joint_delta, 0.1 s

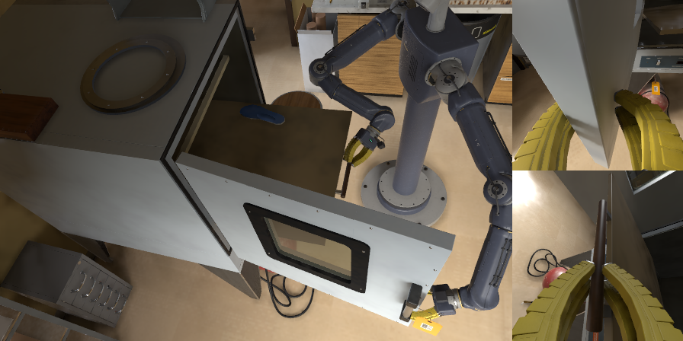R joints 81 -12 -112 114 47 -114 -92, 454 268 1003, 78 46 -42, 58 -30 76, 9. L joints 62 88 -110 47 -127 -69 -101, 459 879 987, 92 -21 -32, -22 -98 -1, 52. Camera 754 1186 2451, 6 -57 -82, -96 19 -20

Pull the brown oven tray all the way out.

R500500500500501500500492 L510515506536482557486472
